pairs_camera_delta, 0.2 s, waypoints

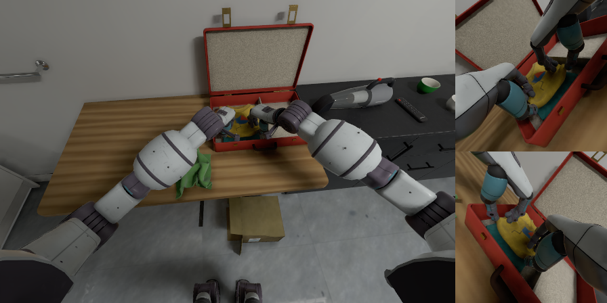R 128 -106 856, -5 39 92, -52 -79 31, 20, tips 21 38 153, 30 79 154, 6 79 154. L -5 -95 848, 1 39 92, -32 87 -37, 20, tips 21 -38 153, 30 -78 155, 6 -78 155. Base. Head 0 56. Camera 728, 0 -56 -83

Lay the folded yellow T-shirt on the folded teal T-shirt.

R: position x=+2 y=-6 z=-13 rotation rx=-0.1 ry=+0.0 rz=+0.0 grip=+1 thumb thumb_x=-1 thumb_y=-1 thumb_z=+0 index index_x=+0 index_y=+0 index_z=+0 middle middle_x=+0 middle_y=+0 middle_z=+0 | L: position x=-1 y=-5 z=-14 rotation rx=+0.0 ry=+0.0 rz=+0.0 grip=-1 thumb thumb_x=+0 thumb_y=+0 thumb_z=+0 index index_x=+0 index_y=+0 index_z=+0 middle middle_x=+0 middle_y=+0 middle_z=+0 | base forward=+0 left=+0 turn_left=+0.0
